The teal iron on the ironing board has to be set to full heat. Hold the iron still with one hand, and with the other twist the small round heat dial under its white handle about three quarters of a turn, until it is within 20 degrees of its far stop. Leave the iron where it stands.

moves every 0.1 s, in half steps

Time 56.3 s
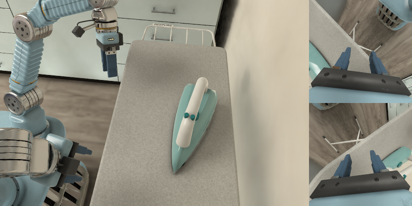C551 R460649328530587539534452581054e375639316 L468654408504588453459544580054e398641453

R559486505551516510500 L538482444457452507500
R559488505550516515500 L538482442457454507500
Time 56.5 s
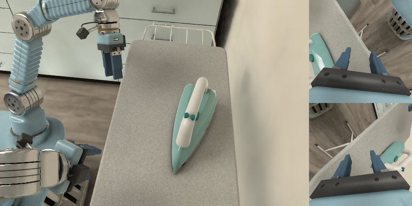C551 R466647328530580552539441570054e382641316 L472653403510581442446553566054e397641454

R557490505549516519500 L538482444457454505500
R556490507546516521500 L540482444457454505500
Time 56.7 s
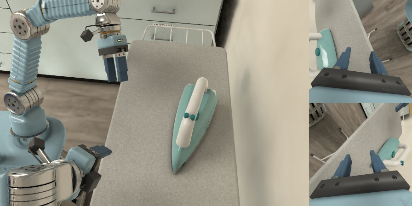C551 R471647328528573562547433558054e390644315 L476652397517573434436559549054e395640456

R556492507545516524500 L542482445457452505500
R558494507545516526500 L543482447457452507500
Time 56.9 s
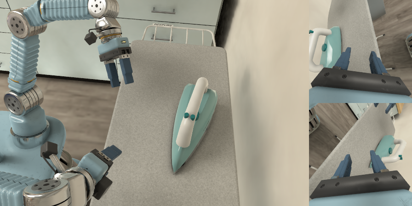C551 R477646329527565571555429545054e398649313 L480650392526564428429563530054e393640457

R558498507544516528500 L544484450457454507500
R556496509544516528500 L543484454457454505500
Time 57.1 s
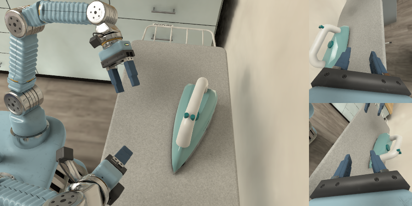C551 R483646329525557578563429531054e406655311 L484649387536554424423564510054e391640457

R553498510542518530500 L545486454457454505500
R551502510542520530500e563570482 L545486456457452505500
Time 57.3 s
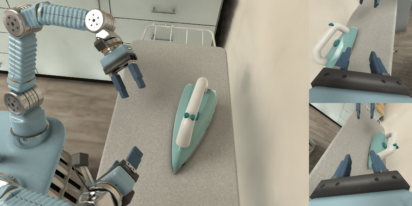C551 R488646330525548584571432518054e414663308 L489648383546545424422562489054e389639458

R551500511541520532500e538548489 L546486459457452505500
R555500512539522531500e524530496 L546488460459452506500
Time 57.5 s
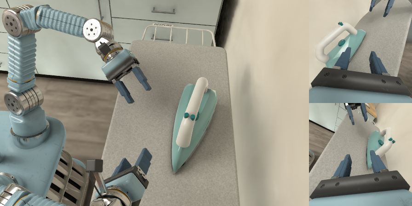C551 R493646331526539588579439504054e418668307 L493647379557536426424557469054e389639457

R555496512540522529500 L549490465459452506500
R555500512538524529500 L548492469459454506500
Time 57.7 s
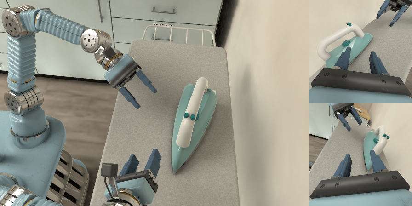C551 R498646332529531591584447491054e419669307 L498646375567528432429549450054e390639455

R546498512535522526500 L542494474462458504500
R540500513529522524500 L537496477465462505500
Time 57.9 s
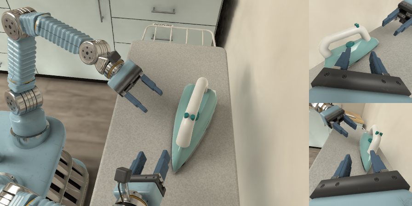C551 R503646333533522592588457479054e417666308 L503646373576521439436540434054e390638451

R538500514527522522500 L535496478465464505500
R537500516529524522500 L538496481465462505500
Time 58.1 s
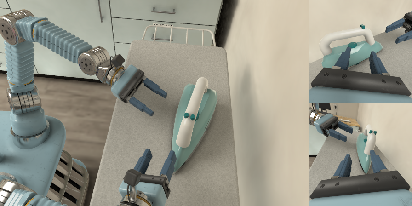C551 R507647334538516591589466469054e415663310 L507647371582517446443530423054e389637443

R539502519531526523500 L539496488466458503500
R536502520532528521500 L537496491466458503500
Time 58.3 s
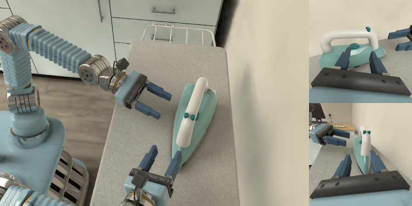C551 R511647336544510589588477459054e412660311 L511647369589513455454520414054e387637431

R532500521528526518500 L535494495468460502500
R523500521524522512500 L530498498472468503500
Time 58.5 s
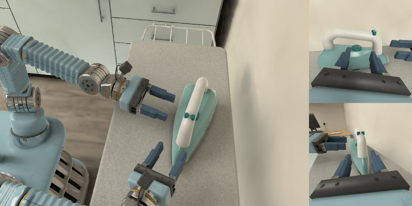C551 R514647338552504586585487449054e409657312 L515647369594510466465509407054e385638418

R515500514516516509500 L519498499481478501500
R506498510509510505500 L508498502489488501500
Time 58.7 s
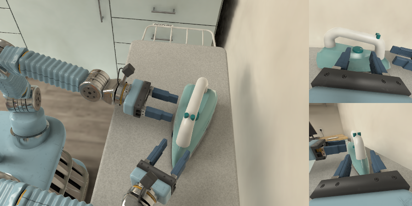C551 R516648339556500583583493444054e407655313 L517647368596508473473502404054e384641409

hold
hold
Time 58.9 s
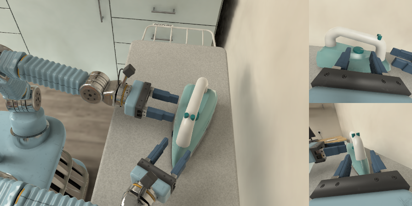C551 R517648339558500582582495442054e406654313 L517647368596508475475500403054e384641407

L499498502
hold
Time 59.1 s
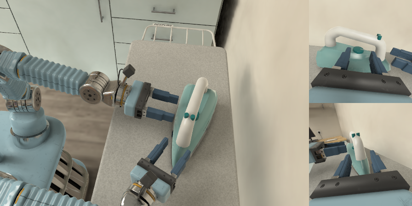C551 R517648339558500582581495442054e406654313 L517647368596508475475500403054e384642406

hold
hold
R497494503 L497494503
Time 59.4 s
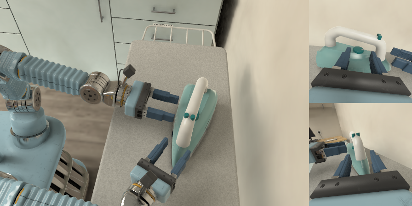C551 R517648339558500582581495442054e406654313 L517647368596508475475500403054e384642406

R497492505
L497494503
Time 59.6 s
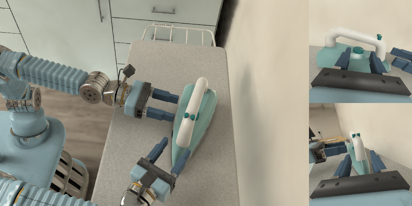C551 R516647340558500582582495442054e406654313 L517647368596508475475500403054e384642406

hold
hold
R506504510 L509500506
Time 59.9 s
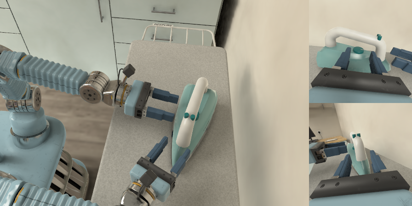C551 R516647340558500582582495442054e406654313 L517647368596508475475500403054e384642406

R511510520 L523506508
R520512532 L540506505
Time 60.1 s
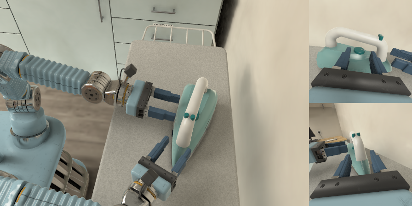C551 R518649341558500582582495442054e406654314 L519647369596508475475500403054e386642407

R523506537 L547502494
R525500540 L548498490
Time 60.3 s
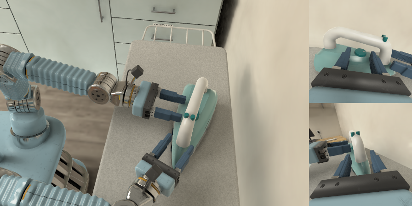C551 R520650344558500582582495442054e408655315 L524648369596509475475500403054e390643406

R523498537 L544496489
R516496531 L535496493
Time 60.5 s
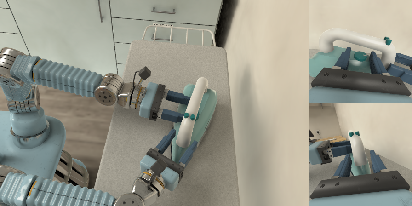C551 R523650348558500582582495442054e410656317 L528648367596509475475500403054e395645405

R512496524500502500495 L526498495500496500495
L516502500499486498500e507542425
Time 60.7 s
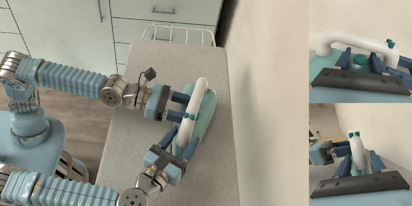C551 R524650350558500582581495442052e411657318 L532648367597509476475500403049e398647403

R500496506500500500495 L505500503499474496500e493570380
R499498502500500500495 L499496502499472496500
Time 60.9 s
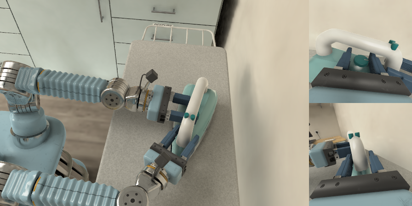C551 R524650351558500581581495442047e412657318 L533648367598508482482500402049e397652394

R499498502500500500495 L496494501501478496500
R499498502500500500495 L496494501501488498500
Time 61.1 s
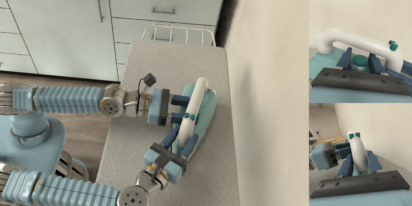C551 R524650351558500581581495442042e412657318 L533648367599507490490500401049e396659384

hold
R499500502498500499495
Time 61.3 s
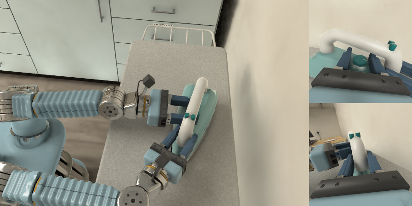C551 R524650351558500582582495442040e412657318 L532648367599506492492500400049e396661382

L499496504
R500500500498502499495
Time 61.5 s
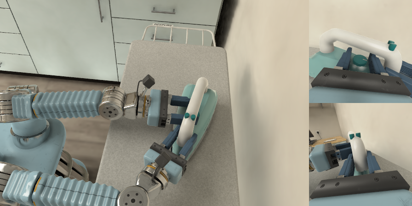C551 R524649351558500582582495443037e412657318 L532648367599506492492500400049e396661382

hold
R499502502498502499495
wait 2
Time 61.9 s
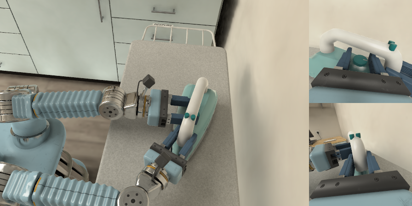C551 R524649351558499582582495442036e412657318 L532648367600506492492500400049e396661382

L501498502499512502489e505470536
L504502501499524504500
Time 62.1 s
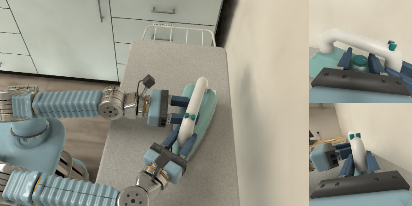C551 R524649351558499582582495442036e412657318 L532648366599506490490500400040e396660383

L503502503501534504500
L501504502501538504500
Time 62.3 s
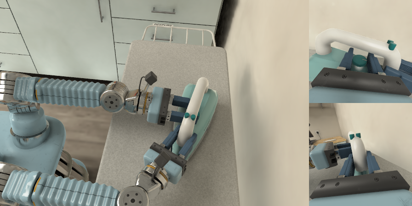C551 R524649351558499582581494442035e412657318 L533648366598508480480500402040e398651395

L499504502501540504500
L498502501501540502500
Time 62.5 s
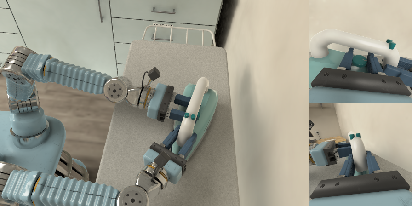C551 R524649351558499581581494442035e412657318 L533648365594508467467499406040e403646412

L496502501504538501500
L496500501504538501500
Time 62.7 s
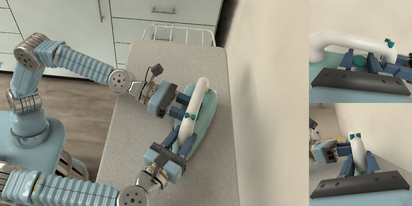C551 R524649351558499581581494442035e412657318 L533648365589508455455499411040e408645426

R500502500 L494500500502544501497e556526594
L493498502502546501500
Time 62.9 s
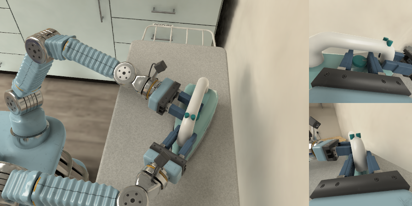C551 R524649351558499581581494442035e412657318 L532648364582509444443500418040e414647435

L495498505500538500500
L496498507502520501508
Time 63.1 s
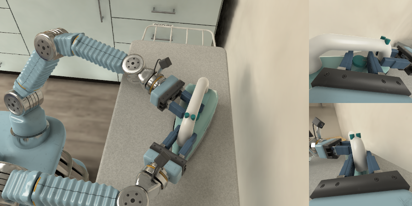C551 R524649351558499582581494442035e412657318 L532648364573509432432500427040e418650440

L498498508502494501500
L498498506502474501500
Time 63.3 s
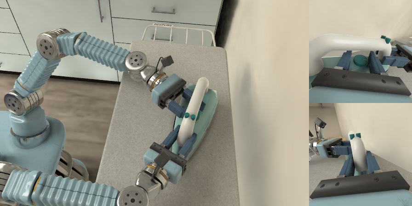C551 R524649351558499582581494442035e412657318 L532648365572509432431500427048e418650440

L499498502500462500500
L501500502500460500500
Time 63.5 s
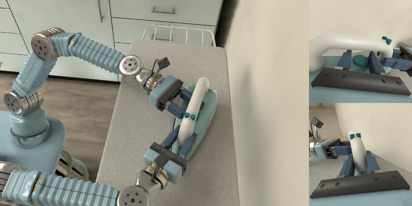C551 R524649351558499582581494442035e412657318 L532648365580510441440500420048e414648437

L501500504500460500500
L501500504500462500500
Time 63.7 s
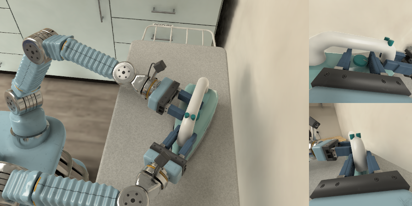C551 R524649351558499582581494442035e412657318 L532648365587509451451500413048e410645430

L501502504501462498500
L503502505501460498500
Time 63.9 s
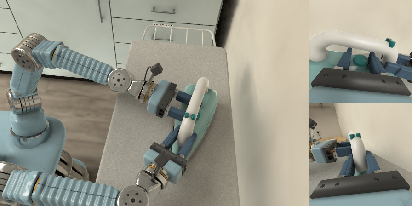C551 R524649351558499582581494442035e412657318 L533648366592509462462500408048e405645419

L500502506501460498500
L500500506501460498500
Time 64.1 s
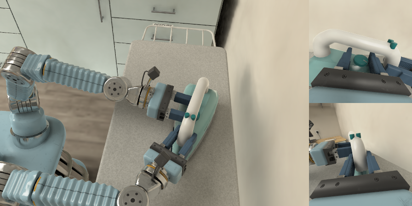C551 R524649351558500582581494442035e412657318 L533648367596508474474499403048e399648404

L499496504501462496489
L496496501501482496500
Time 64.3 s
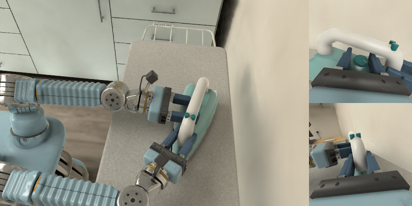C551 R524649351558500582581494442035e412657318 L533648367599508486486500401048e397657387

L496498499502508501500
L499502502501528504500
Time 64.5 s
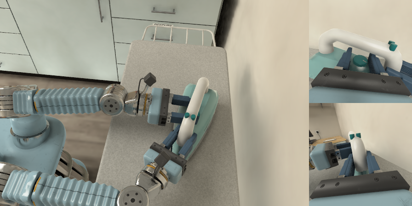C551 R524649351558500582581494442035e412657318 L533648367599507486486500401048e396657386

R501502502 L501504498501536504500
L499502502501538504500
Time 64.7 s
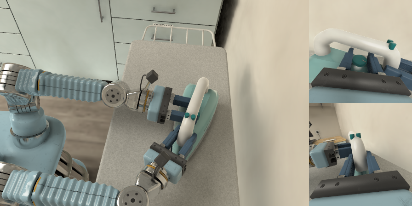C551 R524649351558499582581494442035e412657318 L533648366596508475475500403040e399649401

R500502500 L498502501501538502500
L496500501503538503500
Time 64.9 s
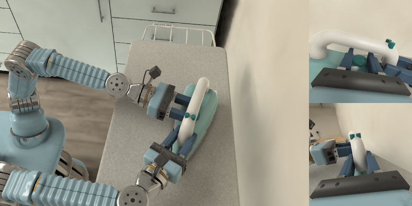C551 R524649351558499581581494442035e412657318 L533648365592509463463499407040e404645417

L496500501502538501500
L496500501502544501500e552518591
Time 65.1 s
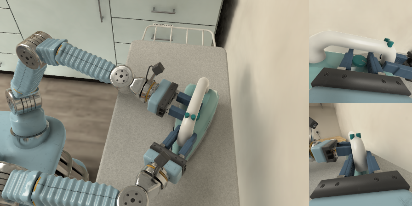C551 R524649351558499581581494442035e412657318 L532648365587509452452500412040e409645428

L496498501500548500500
L495498503502542501500
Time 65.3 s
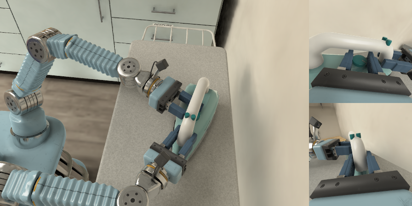C551 R524649351558499581581494442035e412657318 L532648364579509439438500421040e414647436

L495498505502528499508
L498498506502502499500
